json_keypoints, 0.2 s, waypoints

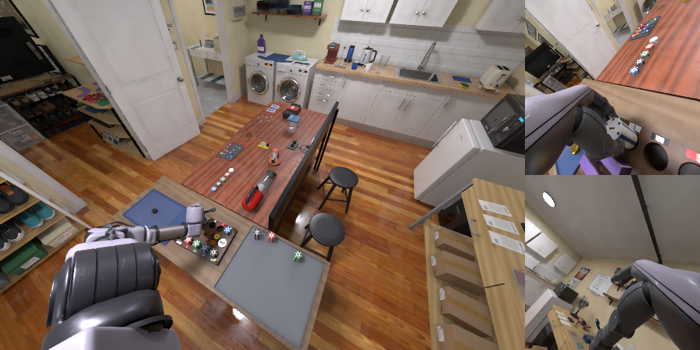R 317 -251 429, 88 0 -47, 47 0 88, 96, tips 15 -12 123, 26 105 124, 5 106 125, -16 106 122, -40 102 103. L 157 663 104, 0 0 -100, 0 -100 0, 32, tips 15 -22 124, 22 -69 125, 5 -69 125, -12 -42 56, -28 -40 51. Base. Head 59 48. Camera 200 68 998, 34 57 -75, 86 -51 0
{"right": {"points": [211.7, -250.3, 485.5, 290.0, -250.4, 377.7, 344.9, -250.6, 479.9], "thumb": [15.0, -12.1, 123.1], "index": [25.9, 105.4, 124.4], "middle": [5.0, 106.4, 125.3], "ring": [-16.1, 106.2, 121.7], "little": [-39.7, 102.0, 103.2]}, "left": {"points": [156.6, 663.1, 223.8, 157.0, 637.5, 103.8, 156.9, 689.2, 103.8], "thumb": [14.9, -22.3, 124.2], "index": [22.5, -69.3, 125.2], "middle": [5.0, -68.8, 125.5], "ring": [-11.7, -41.9, 56.0], "little": [-27.7, -40.0, 51.2]}, "base": [0.0, 0.0, 0.000], "head": [1.034, 0.841]}

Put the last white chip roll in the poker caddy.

{"right": {"points": [211.7, -250.1, 485.5, 290.0, -250.2, 377.7, 344.9, -250.4, 479.9], "thumb": [15.0, -12.0, 123.1], "ring": [-16.1, 106.2, 121.8]}, "left": {"points": [156.1, 662.3, 222.8, 156.5, 643.9, 102.8, 156.4, 681.1, 102.9], "thumb": [15.6, -38.5, 120.3], "index": [22.0, -62.5, 123.6], "middle": [5.0, -60.1, 122.7], "ring": [-11.5, -41.5, 56.2], "little": [-27.3, -39.5, 51.4]}, "head": [1.031, 0.841]}
